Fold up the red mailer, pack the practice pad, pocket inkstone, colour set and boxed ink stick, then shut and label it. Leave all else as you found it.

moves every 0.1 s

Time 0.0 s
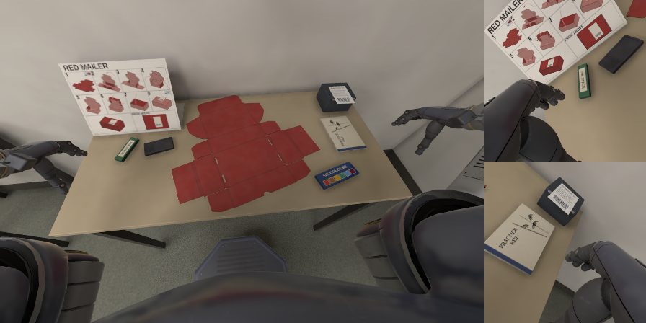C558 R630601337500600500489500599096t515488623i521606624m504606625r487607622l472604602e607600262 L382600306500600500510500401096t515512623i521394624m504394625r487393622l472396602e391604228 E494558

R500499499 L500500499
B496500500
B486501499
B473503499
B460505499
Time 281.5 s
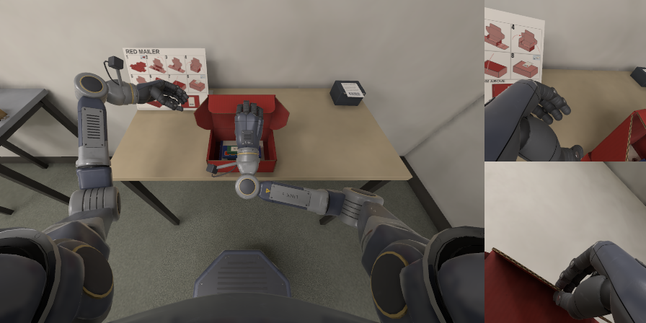C555 R499582358500514599500401514000t516539624i520553624m505554626r488553622l473556608e577608289 L447589376581558493492500400045t516483625i521423625m504423626r487422622l473421609e408601287 E500555

R500499500496500500500t501514494i500493497m500492496 L502500500498500500500
R500494500493500500500t500505498i500498499m500497499r500499500 L503500501496501500500
R501490500491500501500t500499500i500501500m500501500r500501500l500501500
R501487499491500501500t500498500i500503500m500503500r500503500l500502500
R501481498489500500500t500497500i500504500m500504500r500504500l500504500 L501499499
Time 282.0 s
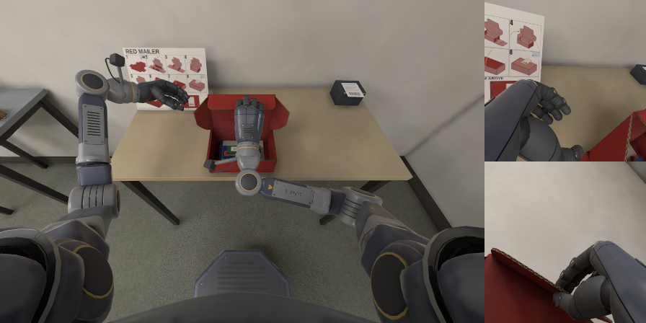C555 R499579357500523597501403523002t516538624i520554624m505554626r488553622l473556608e575608289 L447589376581557490491496401045t516483625i521423625m504423626r487422622l473421609e408599288 E500555

R501476496488499500500t500496500i500504500m500505500r500505500l500505500
R503475485491499501500t500489500i500513501m500513500r500514500l499511501
R506477477493498502500t500482500i500520501m500514500r500521500l500514501
R515477487491496505500t500484500m499515500r500517500l500513501e505495504
R522476502489494508500i500509500m499510500l500512500e513490505
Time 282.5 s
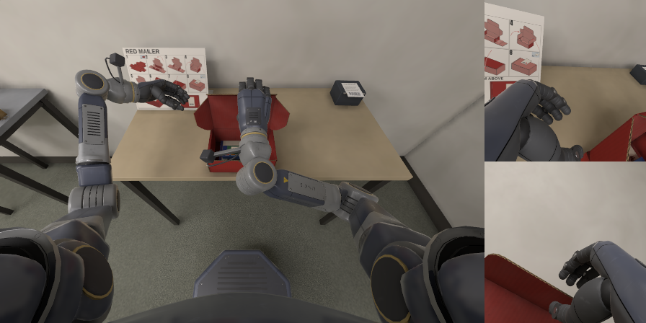C555 R502567351496543590502410543037t516521624i521574625m505571625r487575622l473572610e574606292 L447589376581557490491496401045t516483625i521423625m504423626r487422622l473421609e408599288 E500555

R527475511487493509500
R527475513486493510500
R526476513487493510500
R526477513487492510500
R526481513486492510500e520480504
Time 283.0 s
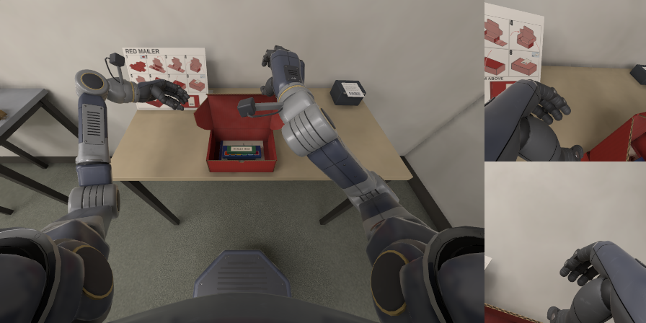C555 R515554358475561575510424564045t515517624i521576625m504577625r487577622l473580609e582598295 L447589376581557490491496401045t516483625i521423625m504423626r487422622l473421609e408599288 E500555

R524486512486492510500
R523494512486492510500
R522502512486493510500
R521511511486493509500
R520518510487492509500
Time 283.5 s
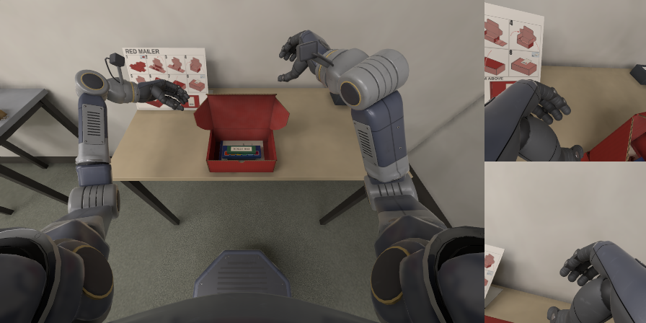C555 R527553364454572553511446583045t515517624i521576625m504577625r487577622l473580609e590594293 L447589376581557490491496401045t516483625i521423625m504423626r487422622l473421609e407599288 E500555

R520524510487492510500
R519527510486493510500
R518529510486493510500e504509488
R518530510486493510500
R519530510487493509500
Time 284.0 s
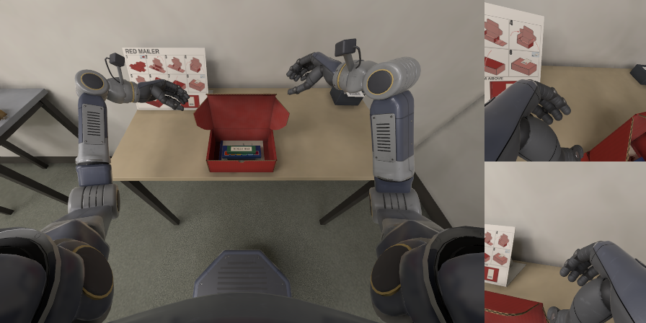C555 R536568369435571526507471596045t515517624i521576625m504577625r487577622l473580609e592600286 L447589376581557490491496401045t516483625i521423625m504423626r487422622l473421609e407599288 E500555

R518530510487492509500
R518530510486492509500
R518530510486493509500
R518530511486493510500
R516527510487493509500
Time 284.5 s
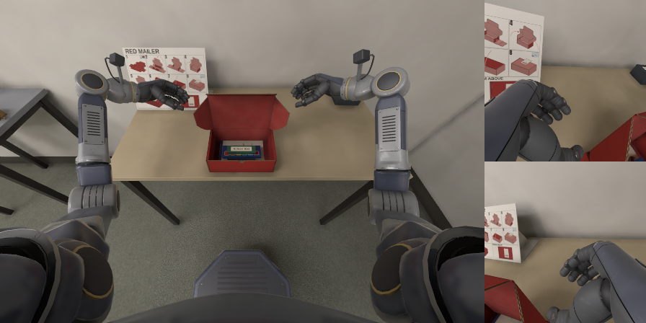C555 R546584374421561498495497600045t515517624i521576625m504577625r487577622l473580609e591600286 L447589376581557490491496401045t516483625i521423625m504423626r487422622l473421609e407599288 E500555

R510516505493496505500
R503505500498499501500
hold
R500499499
R497500499 L503500498
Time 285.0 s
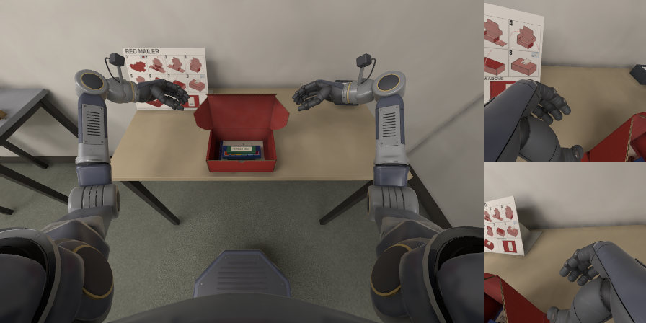C555 R548588376418557491491504600045t515517624i521576625m504577625r487577622l473580609e591599287 L447589376581557490491496401045t516483625i521423625m504423626r487422622l473421609e407599288 E500555

R479500497503500500500 L521500496502500500500
R460499492505500500500e490512496 L540499491505500500500
R456499481504500500500 L544499481
R462500472503500500500 L539500473503500500500
R470502472507500500500 L530502472508500500500
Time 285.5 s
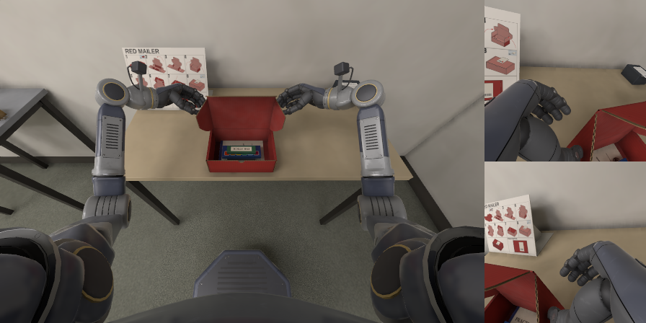C555 R533589370418558494491498600045t515517624i521576625m504577625r487577622l473580609e586606283 L463589370581558493491501400045t515483624i521423625m504423626r487422622l473421609e413607284 E500555

R478505475513500501500 L522505475513500500500t500501500
R486507478516500501500 L513507478516500500500t501501500
R493508481517500500500t501499500 L507508481518500499500
R497508482518500500500 L503509482518500499500e516520467
R499509483518500500500t502499501 L501509483517501500500
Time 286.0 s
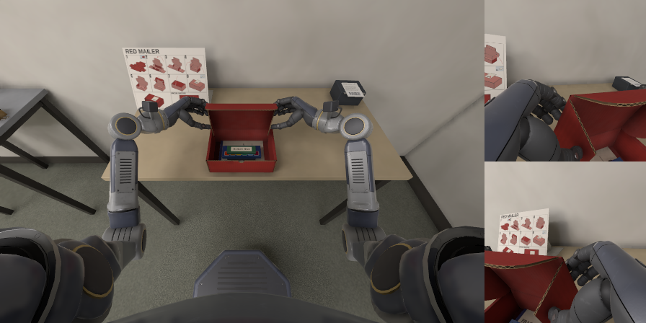C555 R524592359418556511492469595045t514517624i521577625m504577625r487577622l473580609e577620267 L471593359581557511491531405046t514483624i521422625m504423626r487422622l473421609e422621267 E500555

R499510483518499500500i501499500 L501509483517501500500
R499510484517499500500 L501510484518500500500t502501500
R499511484517500500500 L501511484518500500500i500502500
R499512485518500500500 L501512485518500500500
R499513487518500500500 L501513487518501500500
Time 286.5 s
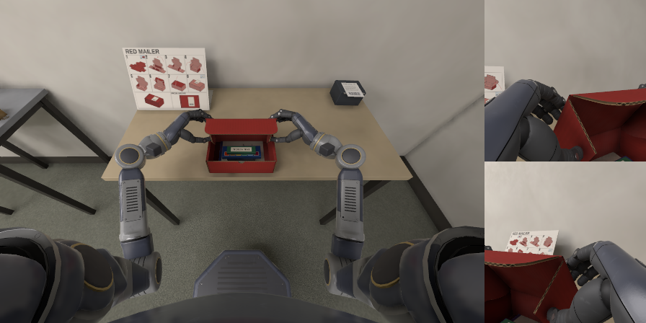C555 R524597352418551527491443581046t515516625i521578625m504577625r487577622l473580609e563628250 L471597352581551527491557419046t515484624i521422625m504423626r487422622l473421609e435628250 E500555

R499514488518500500500t501500499 L501514488517501500500i500502500
R499515488518500500500i500498500 L500515489517500500500t502499501
R500515490516500500500 L500515490517500500500
R500509494510500500500 L500509494511500500500t501499500i500503500
Ri499497500 L501503497
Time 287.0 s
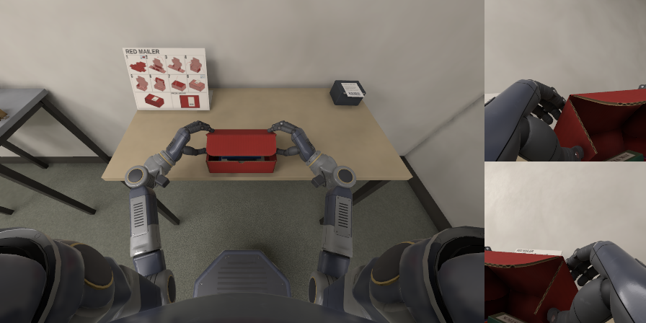C555 R524604347418539542492420559047t515516624i521578626m504577625r487577622l473580609e552629241 L471604347582539542491580441046t515484625i521423626m504423626r487422622l473421609e444629241 E500555

Rt502501500 L501500499
hold
R503499499i500498500m500501500r500501500l500501500 Lt501502500i499499500m500497500r500497500l500496500
R518494497500500499500i500499499 Lt501503500
R532487496498501498500 Li500498499r500497500
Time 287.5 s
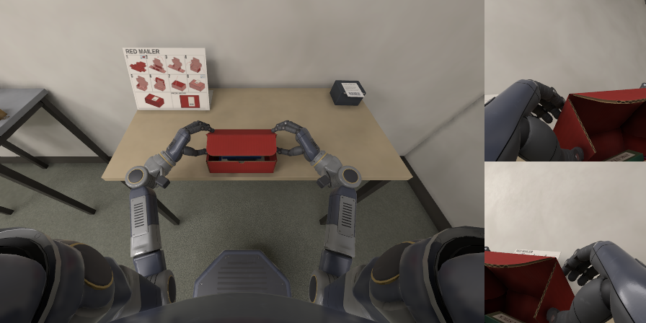C555 R529603346419540542491420559047t516516624i521577625m504578625r487578622l473580609e553629241 L471604347582539542491580441050t515486624i520421626m504420626r487420622l473418609e444629241 E500555

R526479497494503494500 Li500499499
R512473499491505491500t499500500i500501500
R502471499489506489500
R497471498488507488500e529495519
R493474498488507488500e533492524 Lt501501500
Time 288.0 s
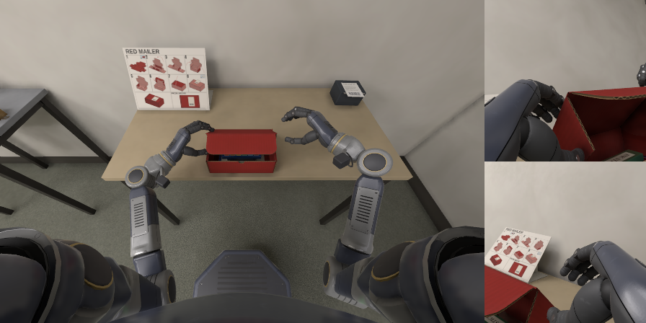C555 R534590346433562540484435574046t515516624i521577625m504578625r487578622l473580609e563628249 L471604347582540542491580441053t515487624i521419625m504420626r487419622l473417609e444629241 E500555

R490478498488507488500 Li501501500
R485483498488507488500
R481487497488507488500 L500500499
R477492496488507489500 Li500502501
R474495495488507489500 Lt501500500
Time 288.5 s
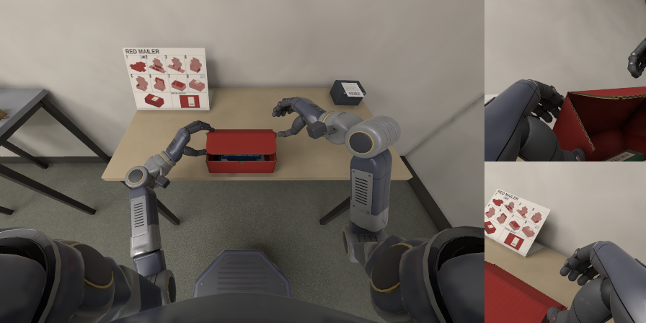C555 R525584344454583530482458589046t515516624i521577625m504578625r487578622l473580609e579619268 L471605347582540542491580441053t515487624i521419625m504420626r487419622l473417609e444629241 E500555

R472497495488507488500
R471498495488507488500
R471498495488507488500
R471498496488507488500 Lt501499500i500503500
R471498496488507488500e476460545
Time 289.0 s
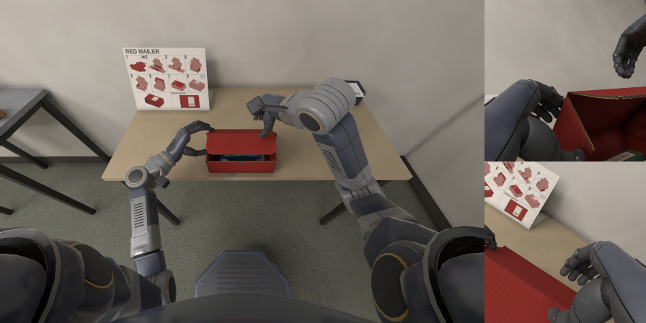C555 R510583341478596514488483598046t515516624i521577625m504578625r487578622l473580609e576600296 L471605347582540542491580441053t515487624i521419626m504420626r487419622l473417609e444629241 E500555

R471499495488507488500e474458539 Li500503500
R471499495488507488500e474457533 Li500503499
R473500495488506489500e479453528
R479505495491505491500e486464518
R486511496494504494500e492479509 L498499499t501499500
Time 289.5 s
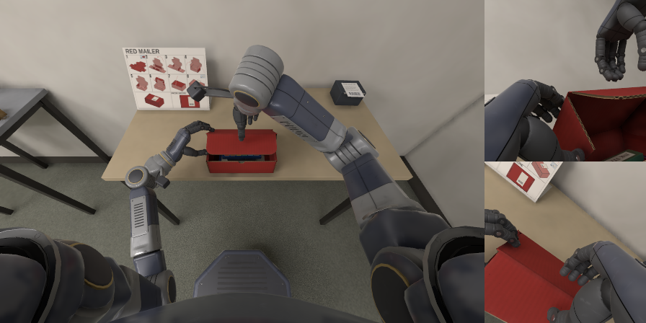C555 R497585339498600496498504600046t515516624i521577625m504578625r487578622l473580609e564578313 L471605347582540542491580441053t515487624i521419625m504420626r487419622l473417609e445629241 E500555

R492518497497502497500e501490503 L482495500500501501500i500504500
R497521498e509498499 L468493503500502503500
R500514498e508502498 L476498516501505508500t500498500i499504500
Rm500499500e504501499 L492504530501509512500t499500500i500499500
L503508537500511514500i500497500
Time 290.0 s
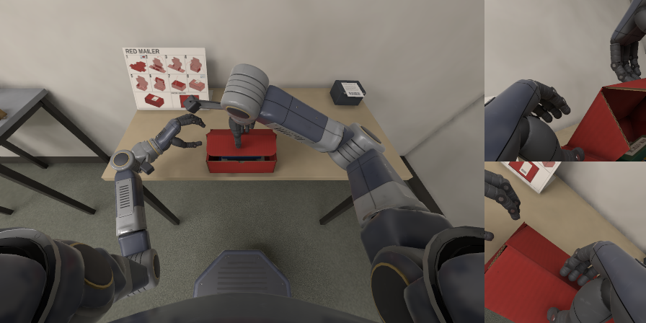C555 R496592338500600495499505600047t515516624i521577625m504578625r487578622l473580609e565575314 L462605356580550534474578444050t515486624i521422625m504420626r487419622l473417609e432627253 E500555

L506508539501511515500
L507509539501511516500
L506508538501511516500
L506508538501511516500e481462552
L507509539501511515500e489457553
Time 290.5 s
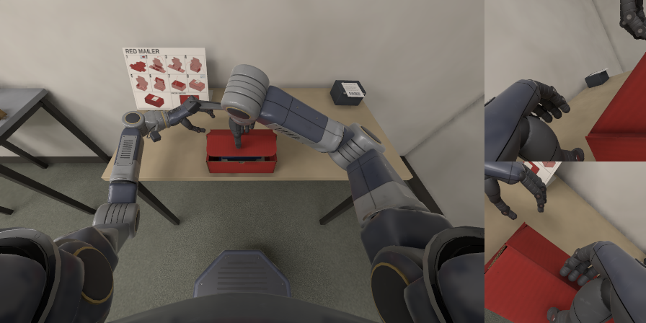C555 R496592338500600495499505600047t515516624i521577625m504578625r487578622l473580609e565575313 L465611377567572518441567454052t515487624i521420625m504420626r487419622l473417609e417612281 E500555

L507509537501511515500
L508509534501511516500
R501500499499500500500 L511509527501510516500
Rm501499500 L514509518501510515500
L518509506501511515500
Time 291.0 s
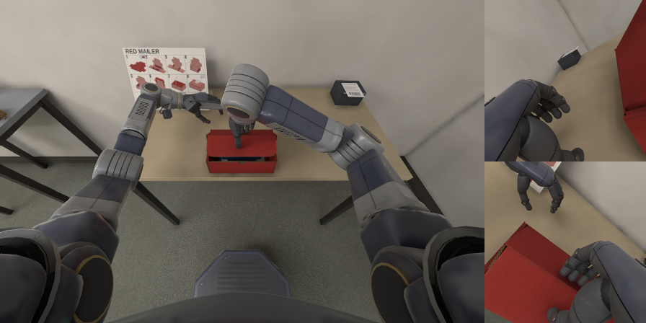C555 R496592338500600494499506600046t515516624i521577625m504578625r487578622l473580609e565575313 L470617391547588507417547470052t515487624i521420625m504420626r487419622l473417609e422587305 E500555

L521508496501511516500
Rm500499500 L525509485501511516500
L528509477501511515500
L529510473500511515500
L528508473500510514500
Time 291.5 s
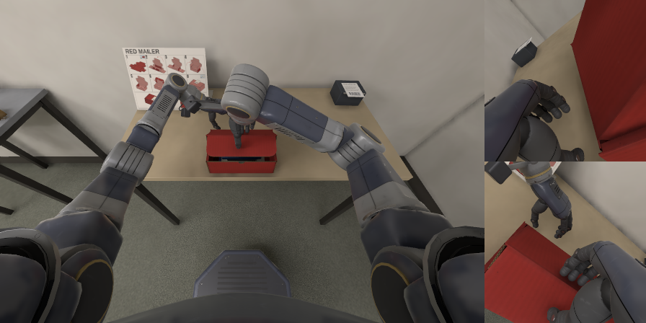C555 R496592338500600494499506600046t515516624i521577625m504578625r487578622l473580609e565575313 L482623383523597501403523489052t515487624i521420625m504420626r487419622l473417609e428585308 E500555

L520506475500507510500e499505497
L510503479500504505500
Rm499499500 L503500487
L501499494500501500500
hold
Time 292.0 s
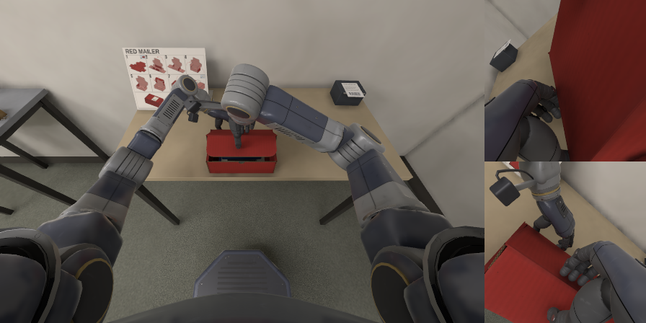C555 R496592338500600494499506600046t515516624i521577625m504578625r487578622l473580609e565575313 L487625374514599500401514496052t515487624i521420625m504420626r487419622l473417609e426588306 E500555

hold
R500503499508500500500e507496500
R500505499515500500500e513494499
R501507500516500501500m500499500e512498497
R501508501515500501500e510501497
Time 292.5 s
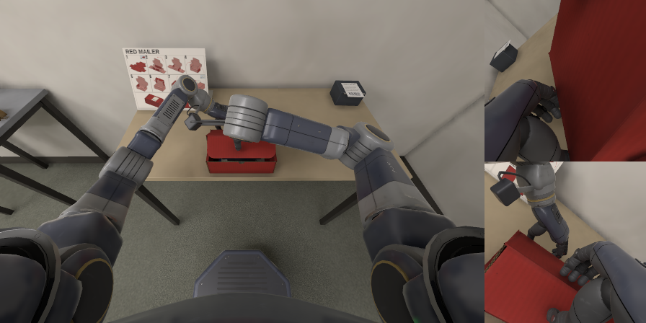C555 R496594339499599513499487599047t515515624i521577625m504577625r487578622l473580609e569574313 L487625374514599500401514496052t515487624i521420625m504420626r487419622l473417609e426588306 E500555

R500510502514500500500m500501500e507505497 L501500499
R500510504512500500500
R500510507
R501511510t500502501
R501511509
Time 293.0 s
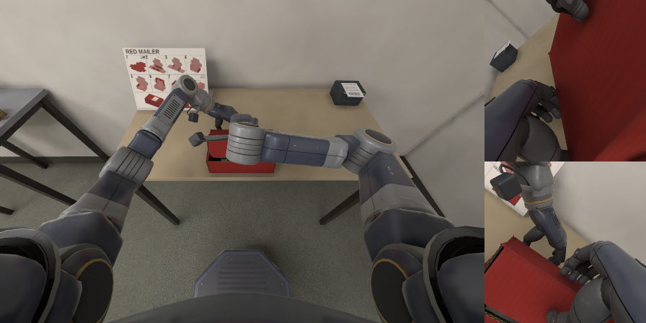C555 R496599342499596526499474596050t515513624i521577625m504578625r487578622l473580609e572576311 L487625374514599500401514496052t515487624i521420625m504420626r487419622l473417609e426588307 E500555

R501510507501501500500 Li501500501
R501509503503501500500t500506500
R501509500505500500500t500507500
R501506500504500500500t500508499
Rt500509499
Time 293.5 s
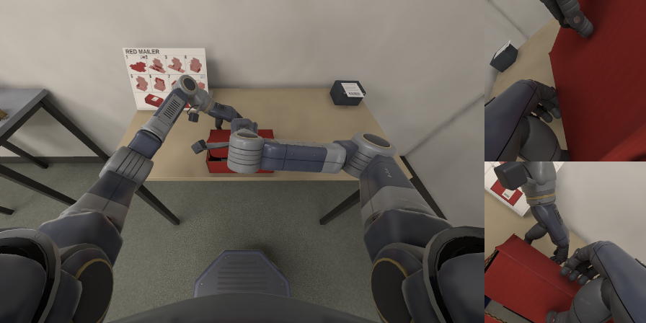C555 R496603343499595531499469595050t515513625i521577625m504578625r487578622l473580609e573579310 L487624374514599500401514496052t515487624i521419626m504420626r487419622l473417609e426588307 E500555

Rt500509499 Li500500499
Rt500509499
Li500500499
R501500501502500500500
R500505498507501500500t500507500
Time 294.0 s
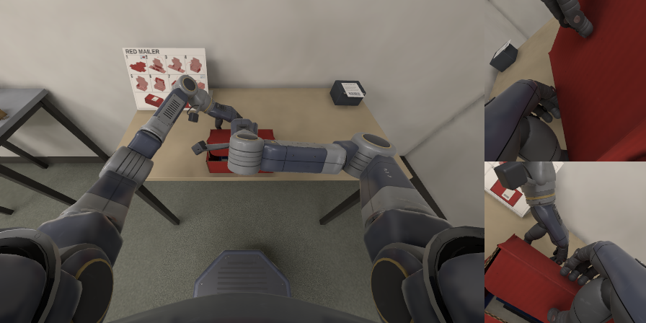C555 R496603343499594533499467594047t515516624i521577625m504578625r487578622l473580609e573579310 L487625374514599500401514496052t515487624i521420625m504420626r487419622l473417609e426588307 E500555

R500510495512501500500t500507500e499503499
R500512492514501500500
R500511491514501500500t501506500i500500501m501499500 Li501500501
R500509491509500500500
R500507491t501503500
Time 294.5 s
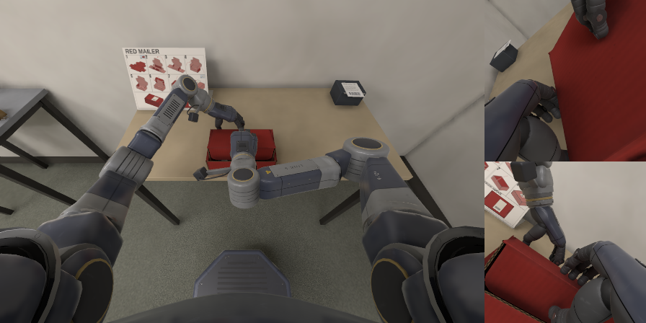C555 R495608340499586551500449586047t514519624i521580626m504580626r487578622l473580609e572582309 L487624374514599499401514496052t515487624i521420626m504420626r487419622l473417609e426588307 E500555

R500504494494500500500i500497500m500497500
R500502495486501499500t502502500
R500501495482500499500i500495499m500494499e500500500
R500501496481500500500e501499500
R500501496481500500500t500499500i500496499m500493499 Li501500499
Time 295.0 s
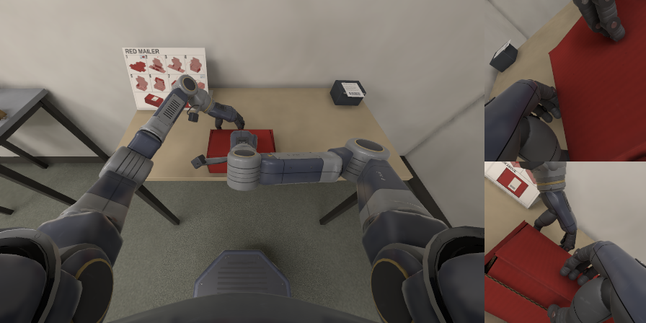C555 R495610337500596526500474596044t516520625i521577625m504580626r487579622l473580609e572583309 L487625374514599500401514496052t515487624i521420626m504420626r487419622l473417609e426588306 E500555

R500502496481500500500t499497500m500494499
R500504497481500500500t499496500i500501500m500494499
R500505497482500500500
R500506498486500500500e500499501
R501506498490500501500e501500500 Li500500501
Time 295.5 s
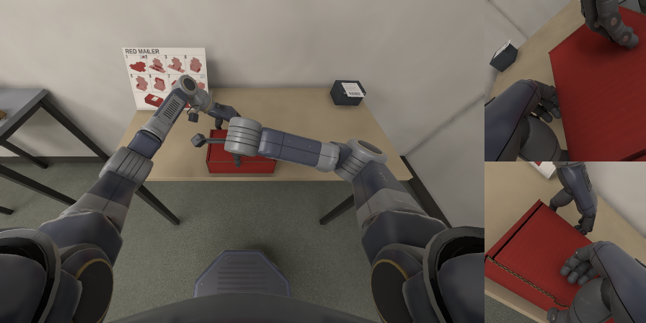C555 R495612335500600496500504600045t515516625i521579625m504574625r487579622l473580609e570583309 L487625374514599500401514496052t515487624i522420625m504420626r487419622l473417609e426588306 E500555

R501505499m500503501
R501504499m500504501
R500503499500500499500
Ri500499501
Rm500503500 Li500500499
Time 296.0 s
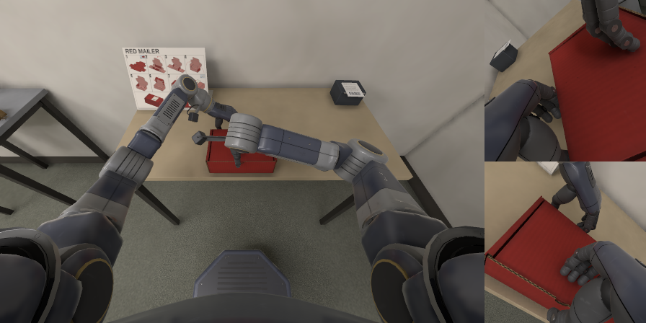C555 R495613335499600494500506600046t515516625i521578625m504577625r487579622l473580609e570583309 L487624374514599500401514496052t515487624i521420626m504420626r487419622l473417609e426588307 E500555

hold
R501500499i501499500m500501500 L499496500
R505485500500500500500 L496481505i500499500
R512470504502500500500 L491465510
R527475511507500500500 L486459504500498500500
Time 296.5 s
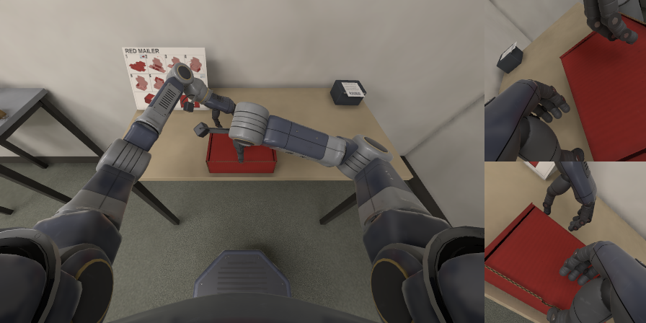C555 R499605336499600496499504600047t515516625i522577626m504578625r487579622l473580609e572581309 L485614377514599500401514496052t515487624i521419625m504420626r487419622l473417609e426583309 E500555

R541492517510501500500i499501500e540499484 L482462495500495500500
R549502520511501500500e548503475 L475475486501490500500
R550504521512501499500e548507468 L470486478501486500500e464517477
R549504521513500499500e545510463 L467494473500483500500e464522469
R549504520513500500500e542510458 L466496472500482500500e469523466
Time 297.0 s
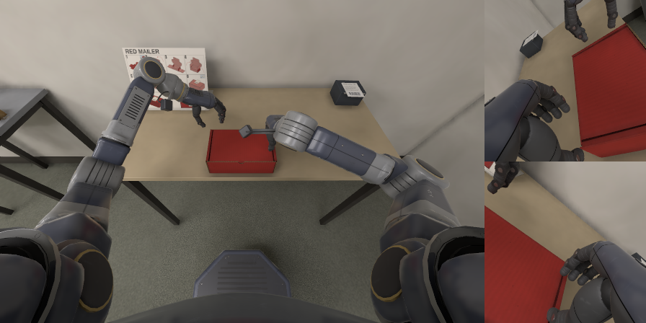C555 R522606347500599516501484599047t515516625i521578626m504578625r487579622l473580609e595584295 L471605369513599504404514476052t515487624i521419625m504420626r487419622l473417609e411588299 E500555

R550504520512501500500e537510456 L466498472500482500500e474523465
R550504521512501500500e531510455 L466498472500483500500e478521464
R550504522513501499500e525509454 L466498472500483499500e482519464
R550505522513501499500e520509455 L466497472500482500500
R550505521512500500500e514508458 L466497472500482500500
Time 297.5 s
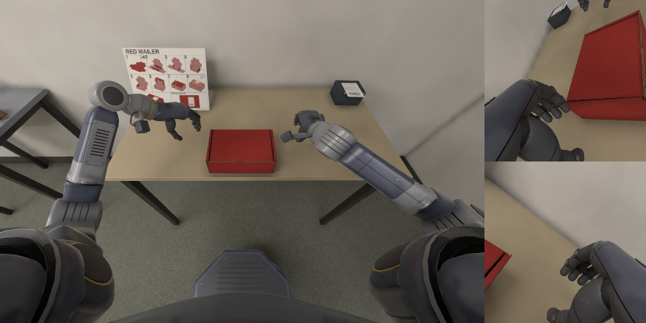C555 R550608361501592538502462592047t515516625i521578626m504578625r487579622l473580609e611588271 L452604355512599509418515445052t515487624i521419625m504420626r487419622l473417609e399600279 E500555

R550505521512500500500e509509462 L466498472500483500500
R549504521513501500500e505509467 L466498472500483500500
R549505521513501500500 L466497472500482500500
R549504522513501500500 L466497472500482500500
R549505522512500500500 L466498473500482500500
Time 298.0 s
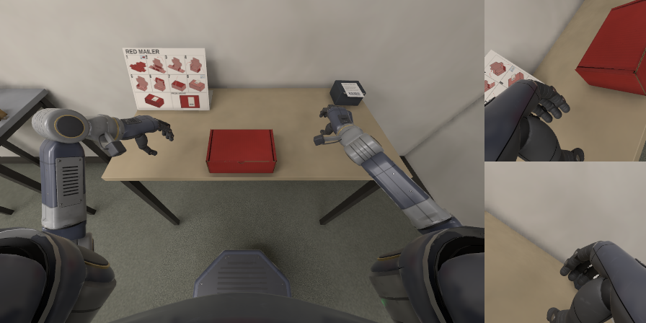C555 R580611375502580560502440580047t515516625i521578626m504578625r487579622l473580609e614593254 L431602338509599514444516419052t515487624i521419625m504420626r487419622l473417609e398609260 E500555

R549505522512500500500 L466498473500482500500
R549504522513501500500 L466497472500483500500
R549504521513501500500 L466497472500483500500
R548504521513500500500 L466498473500482500500
R549505522513500500500 L466498473499482500500
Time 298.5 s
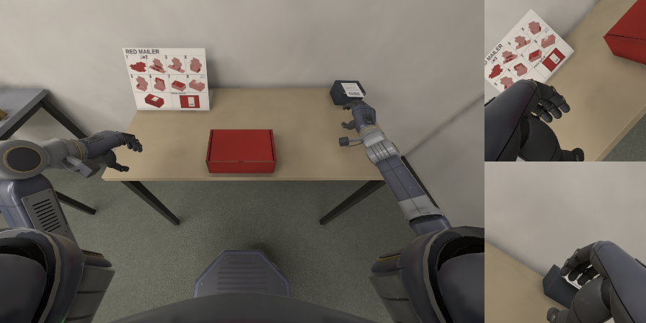C555 R607613388502564577502423564047t515516625i521578626m504578625r487579622l473580609e610600254 L413601324504598517474517405052t515487624i521419625m504420626r487419622l473417609e403615246 E500555

R545505520512501500500 L466497472499482500500e506504480
R528503512507501500500 L466497472500482500500e506504481
L468498474500484500500e507504485
R500498499 L480499484500490500500e504502492
L493499494
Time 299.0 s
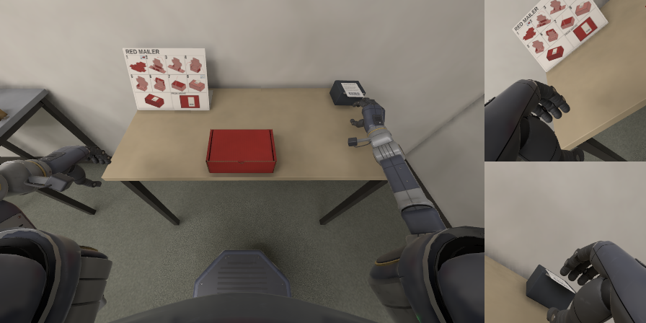C555 R617614393503558582503418558047t515516625i521578626m504578625r487579622l473580609e606602260 L398600313500598518500518402052t515487624i521419625m504420626r487419622l473417609e407618237 E500555

hold
hold
hold
hold
R499498499
hold
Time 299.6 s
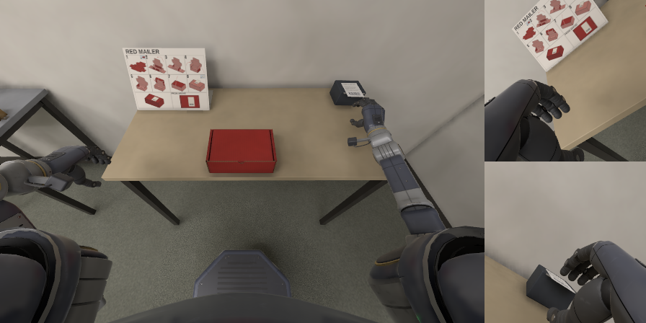C555 R616614393503558582503418558047t515516625i521578626m504578625r487579622l473580609e606602259 L398600313500599517500517401052t515487624i521419625m504420626r487419622l473417609e406617237 E500555

hold
hold
B504498500
B514491500
B527482500
R502504503500500500500 B538475500
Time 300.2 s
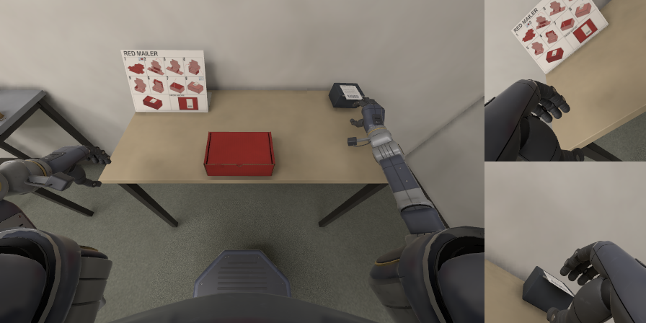C554 R617613393503557582503418557047t515516625i521578626m504578625r487579622l473580609e608602261 L399600314500598518500518402052t515487624i521419625m504420626r487419622l473417609e408618239 E500555

B542473499
B538475499
B528482500
B514491500
hold
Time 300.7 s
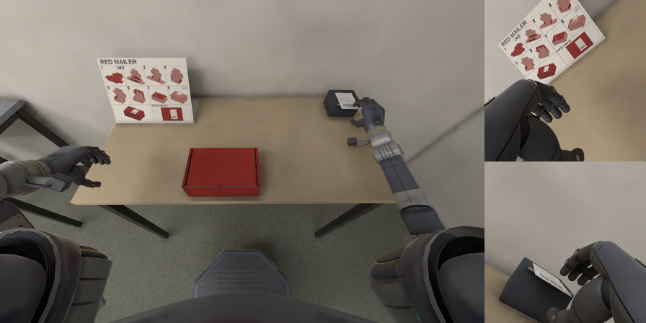C555 R616615392503558582503418558047t515516625i521578626m504578625r487579622l473580609e605602258 L398600312499599517500517401052t515487624i521419625m504420626r487419622l473417609e405617235 E500555

hold
hold
hold
hold
hold
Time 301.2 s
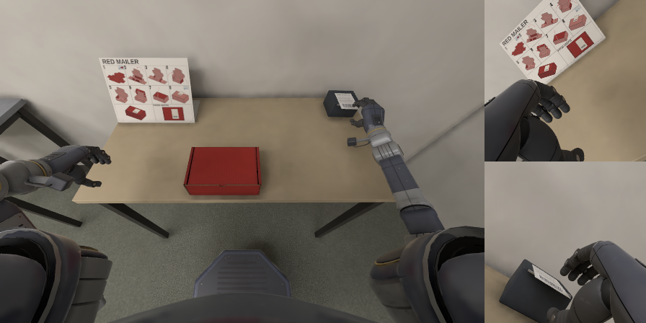C555 R616614393503557582503418557047t515516625i521578626m504578625r487579622l473580609e606602259 L398600313500599517500517401052t515487624i521419625m504420626r487419622l473417609e406617237 E500555

hold
hold
hold
hold
Rt500498500i501502500
Rt500492501i501510502m500506501r500491497l500497500
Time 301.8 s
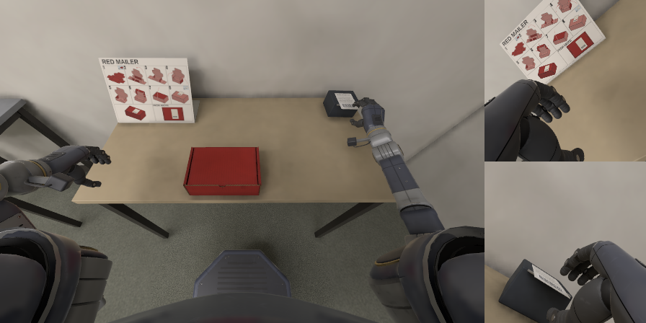C555 R616614393503557582503418557049t515515625i521579626m504579625r487578622l473580609e606602259 L398600313500599517500517401052t515487624i521419625m504420626r487419622l473417609e406617237 E500555

Rt500482501i502520501m501515502r501475485l503480495
Rt500476499i502521499m502523500r502463461l506461477
Rt500480497i502517497m502522499r502474454l505464460
Rr501487465l503480460
hold
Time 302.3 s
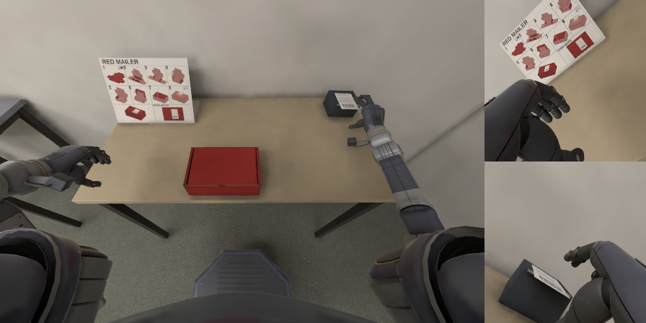C555 R616614393503557582503418557096t515489623i524605625m506605626r490541574l478538572e606602260 L398600313500599517500517401052t515487624i521419625m504420626r487419622l473417609e406617237 E500555

Rr501499496l500500488
Rt500504501i500499500m500499499r501501495l500501494
R500500501t500515502i500490501m500490500r500501496
R500500503t500517501i500487501m500488500
R500501504t500514500i500487500m500488500
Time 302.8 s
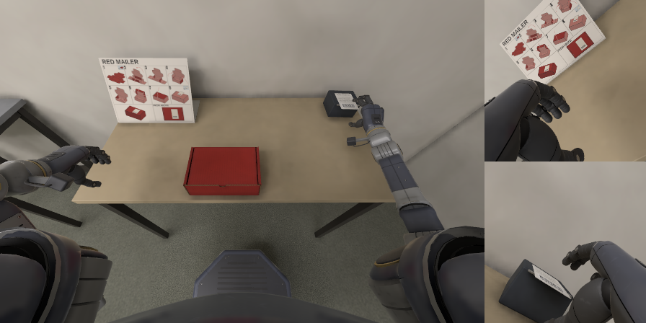C555 R616614394503557582503418557078t515503625i524594625m506596625r490540566l478539559e606602260 L398600313500599517500517401052t515487624i521419625m504420626r487419622l473417609e406617237 E500555

R500501504t500510500i500488500m500488500
R499501504t500514500i500488500m500488500
R499501505t500516500i500487500m500488500
R500501505i500488500m500488500
R500501506t500510500i500488500m500488500
